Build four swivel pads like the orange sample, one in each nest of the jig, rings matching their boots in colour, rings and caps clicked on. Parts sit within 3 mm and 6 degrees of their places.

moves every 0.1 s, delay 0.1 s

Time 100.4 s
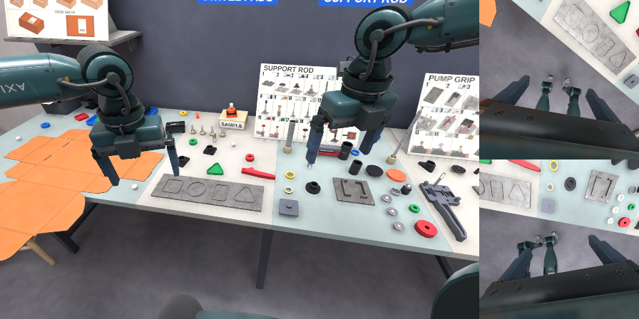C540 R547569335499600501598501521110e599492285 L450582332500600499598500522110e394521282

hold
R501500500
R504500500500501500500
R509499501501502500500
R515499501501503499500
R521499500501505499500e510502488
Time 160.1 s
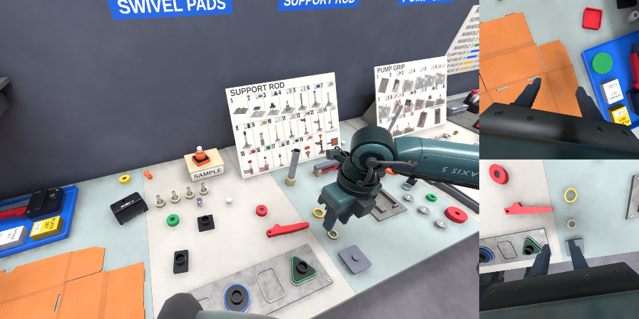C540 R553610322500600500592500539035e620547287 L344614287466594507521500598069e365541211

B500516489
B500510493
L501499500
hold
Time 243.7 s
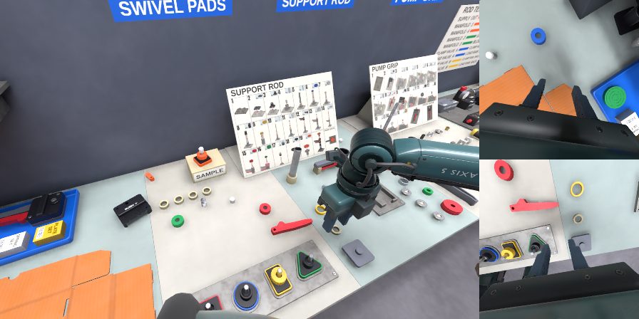C540 R553610322500600500592500539035e619547286 L316621278468594512535500594052e364541208

L448504489500487500500
L452505490500489501500e497513530
L458506491500491501500
L470503495500494501500
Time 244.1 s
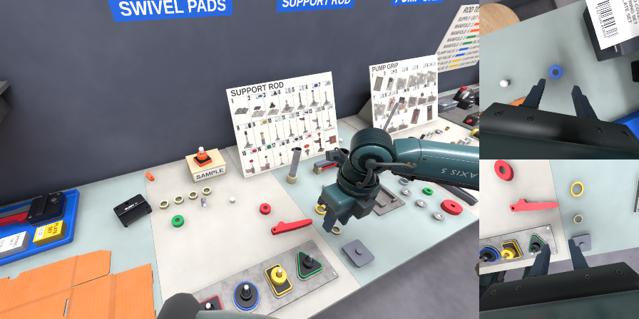C540 R553610322500600500592500539035e619547286 L293623274467594506517500598052e363547219

L485503497499497500500
L494501499
hold
L499499500500500501500
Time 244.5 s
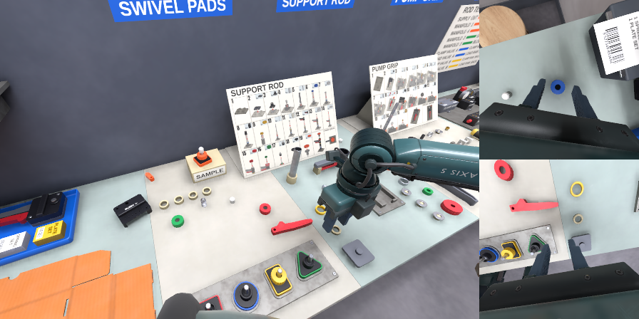C540 R553610322500600500592500539035e619547286 L287624273467594504513500599052e363551228

L500500500
L500500500
L500501500
L501507501
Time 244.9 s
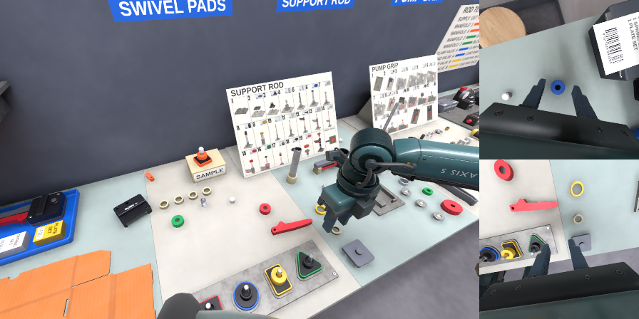C540 R553610322500600500592500539035e619547286 L287624273466594504513500599052e363551227

L502515501
L502518500
L501517500
L501513500
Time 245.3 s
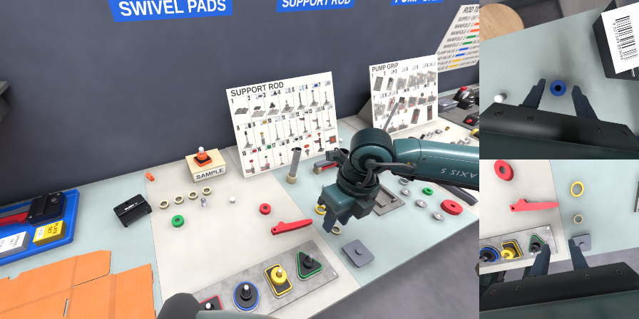C540 R553610322500600500592500539035e619547286 L288630273466594504513500599052e364553229

L500509500
L500505500
hold
hold
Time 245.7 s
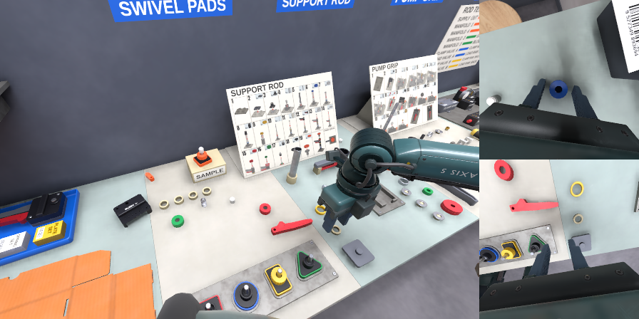C540 R553610322500600500592500539035e619547286 L288634273466594504513500599052e364555231

L500499500501500500470
hold
hold
hold
hold
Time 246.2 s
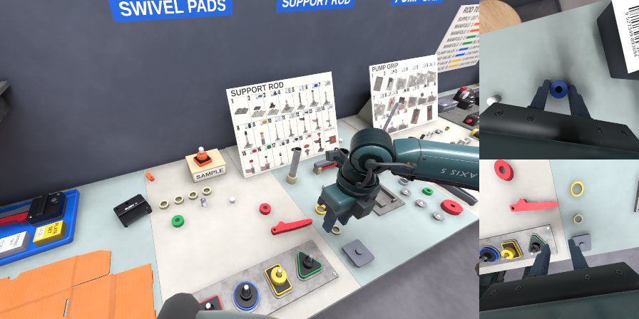C540 R553610322500600500592500539035e619547286 L288634273466594505513499599033e364555230

hold
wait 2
L503490501500501500500
L508480502500503500500
L521476503499506500500
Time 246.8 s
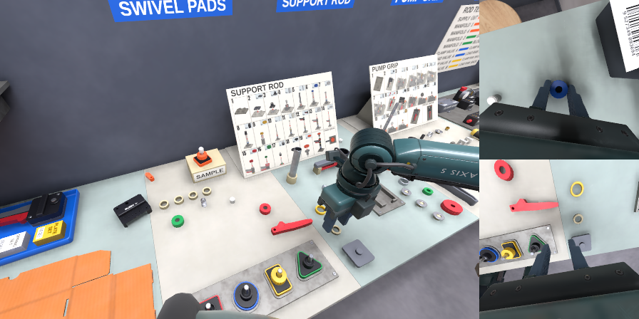C540 R553610322500600500592500539035e619547286 L288632273466594505514499599033e364554229

L534477507500509500500
L544482509500511500500
L549488510500512500500
L552494511500513499500
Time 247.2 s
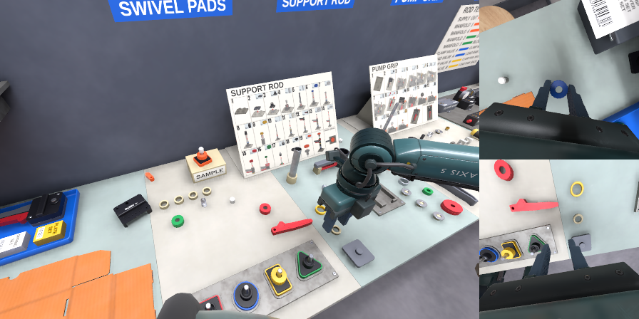C540 R553610322500600500592500539035e619547286 L305622276466594510529500596033e363543211

L553497511500513499500
L553498512500513500500
L553499512500512500500
L553500511500512499500
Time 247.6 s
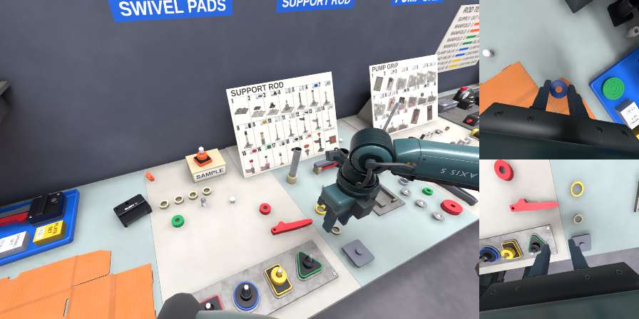C540 R553610322500600500592500539035e619547286 L328620281469594516547500588033e364539205

L553499511500513499500
L552499511500513500500
L553499511500512500500
L553499511499512499500
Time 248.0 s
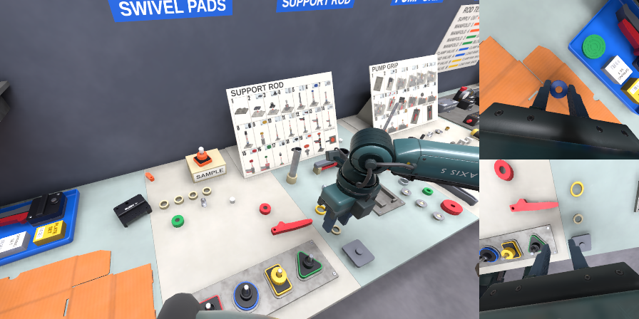C540 R553610322500600500592500539035e619547286 L349620285472594521561500579033e365538204

L553499511499513500500
L553499511500513500500
L553499511500512500500
L553499511500512500500
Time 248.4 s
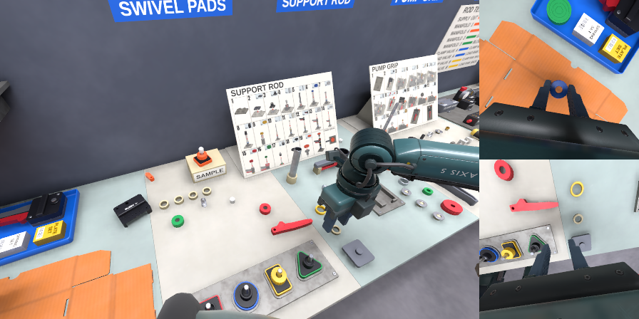C540 R553610322500600500592500539035e619547286 L376619290477594526577501564033e363542210

L553499511500512499500
L553499511500513499500e498513529
L553499511500513500500e500515535
L553498511500512500500
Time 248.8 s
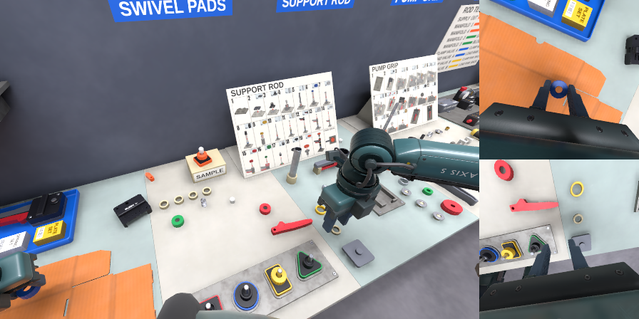C540 R553610322500600500592500539035e619547286 L397619293483594530586500551033e363547219

L553499510500512500500
L553499510500513500500
L554499509500513500500
L555499507500512499500
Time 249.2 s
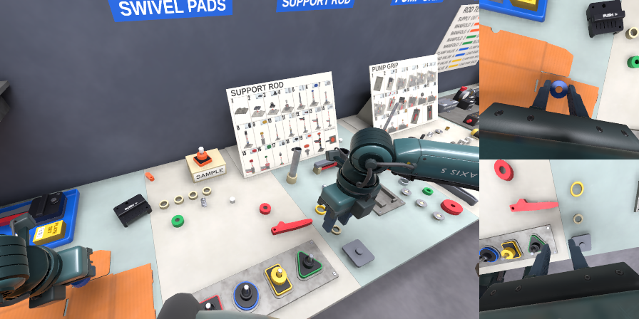C540 R553610322500600500592500539035e619547286 L420618298488594533594501533033e366556237

L554498505500512500500
L554498502500513500500
L555499500500513500500
L554499498500512500500
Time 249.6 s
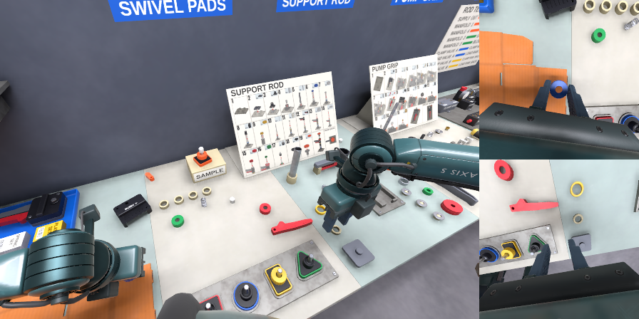C540 R553610322500600500592500539035e619547286 L448617299495594534599501512033e380567263

L554498497500512499500
L554498496500513499500
L554499496500513500500
L554499496500512500500
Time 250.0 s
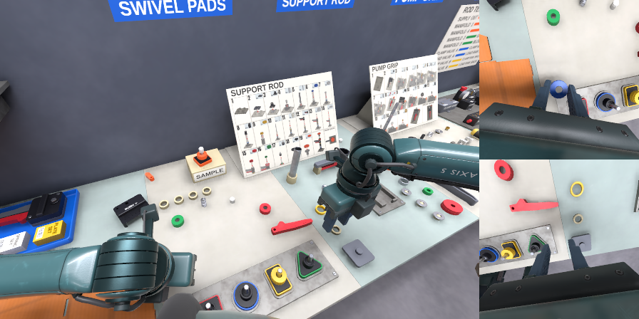C540 R553610322500600500592500539035e619547286 L472616298502594535600500492033e398573279

L554499496499512500500
L552499496499512500500
L547498496500510499500
L534498497500507499500
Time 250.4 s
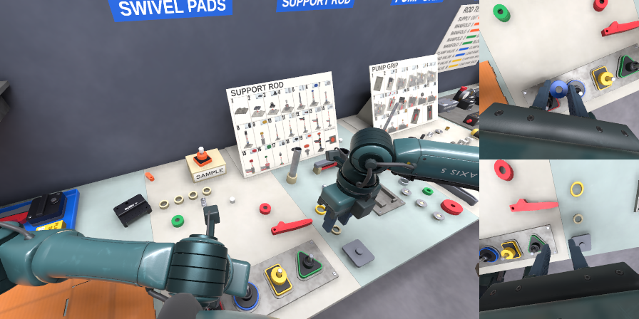C540 R553610322500600500592500539035e619547286 L495616296508594533597501475033e419574289

L520499498
L509500499500501500500
hold
hold
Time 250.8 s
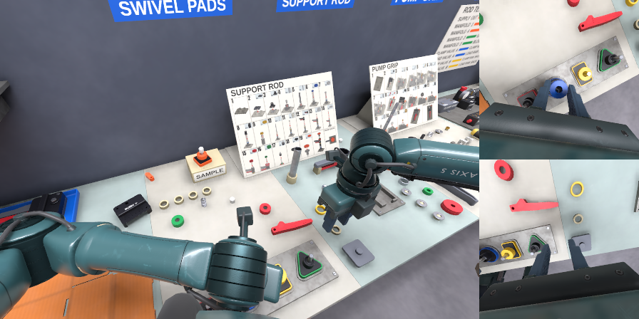C540 R553610322500600500592500539035e619547286 L503615295510594533596500470033e424574290

L498506496
L496512492500500499500
L497516494e495510493
L499517498e497510493
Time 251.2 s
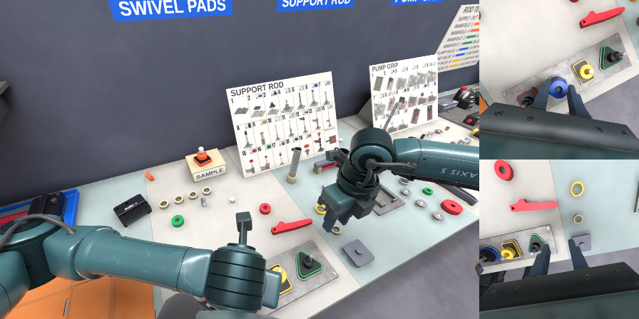C540 R553610322500600500592500539035e619547286 L502619293510594533595500470033e422576289

L500514500
L500511500
L499509500
L500509500
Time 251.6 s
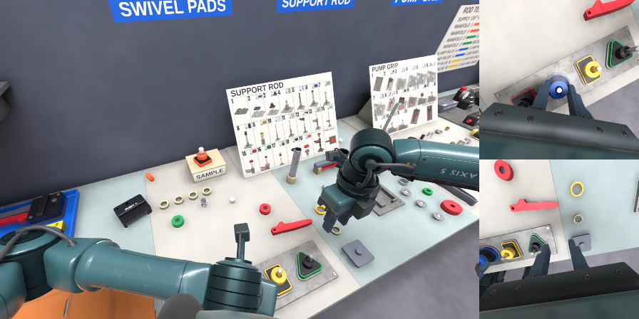C540 R553611322500600500592500539035e619547286 L502625293510594533596500470033e422579287

L500509501
L500509501
L500511501499500501500
L500515501
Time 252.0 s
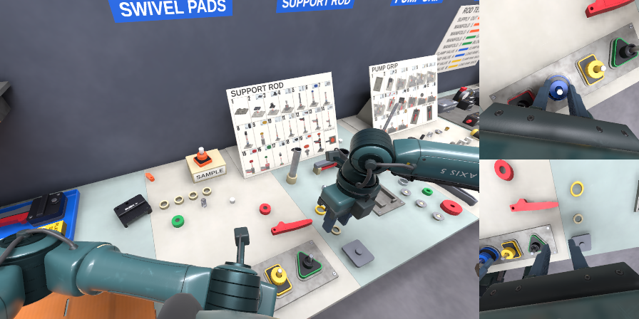C540 R553611322500600500592500539035e619547286 L502627293511594533595499470033e422579287

hold
hold
L499510500
L499505500499500500500
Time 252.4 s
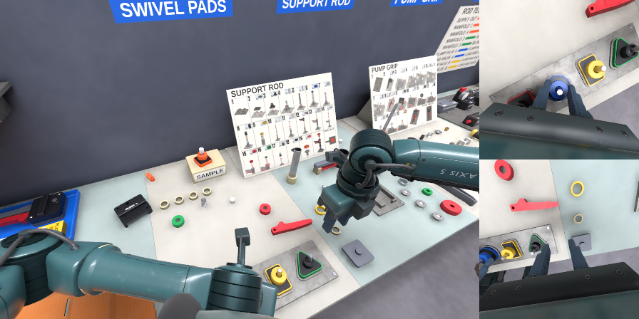C540 R553611322500600500592500539035e619547287 L502628293510594533596500470032e422579287

L499501500
L499497499
L499496499
L500497500
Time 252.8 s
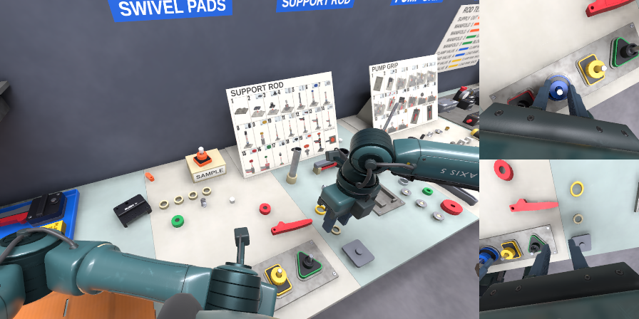C540 R553611322500600500592500539035e619547286 L502627292510594533595500470032e422579287

hold
hold
hold
R490504508500500500517 L500502500
R479507517 L500504500501500500512
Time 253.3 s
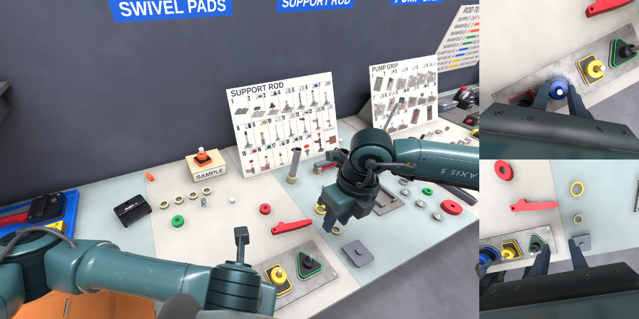C540 R553611323500600500592500539036e617548288 L502626293510594533596500470032e422579287

R469510525
R463513529500501500500 L500499500
R460515531 L500490500e501499501
R460516532501501500500 L498481500499500500500e500495503
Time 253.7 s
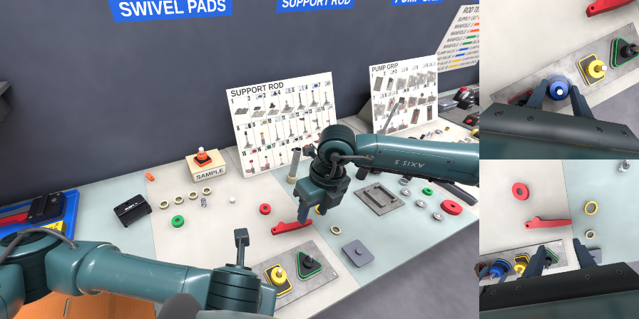C540 R541615332500600499592501538052e608553300 L502627293510594533596500470044e422579287

R461517531 L488472499498499500500e492490503
R463517529 L476468499497497501500e480478506
R471514523501500500500 L462477499496496501500e465472501
R481510516 L450489499495495501500
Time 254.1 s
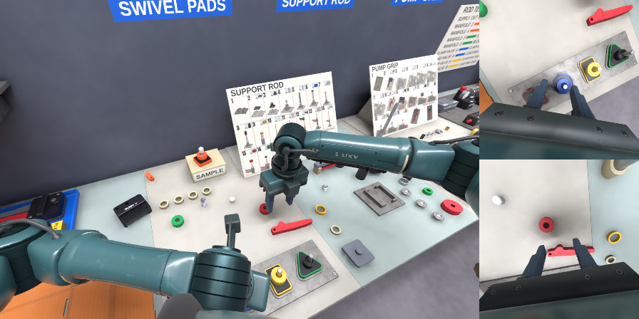C540 R522623347500600499593500538052e587559314 L494614292509595531596500473044e413570289

R491505508 L446495498494494501500
R497502502 L445497498494494501500
L446497499494494501500
L445497498494494501500
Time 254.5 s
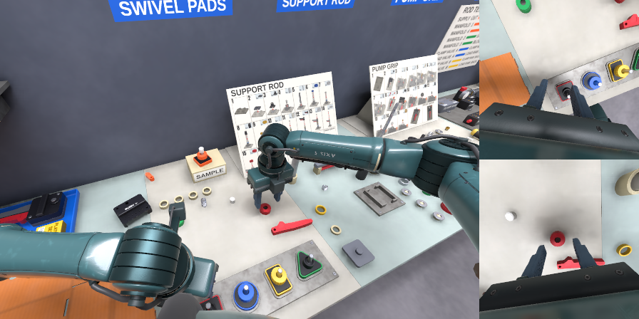C540 R518625350500600500593500538052e584560315 L473612292506597524598499481044e395566280

L445497498494495501500
L445498498494495501500
L445499497494494501500e468488450
L445499496494494501500e473488449
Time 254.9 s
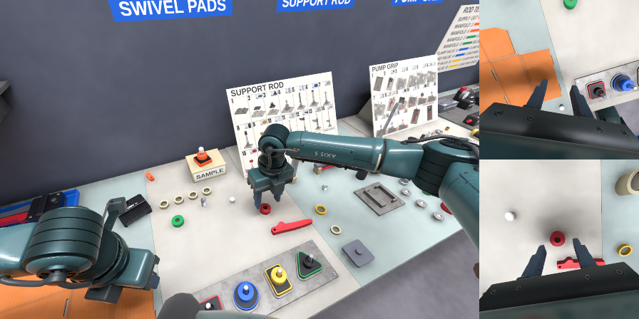C540 R518625350500600500593500537052e584560315 L446611291503599514599498490044e372557255

L445499496494494501500e479486452
L446499496494494501500e485484457
L447499496494494501500
L450498496495495501500
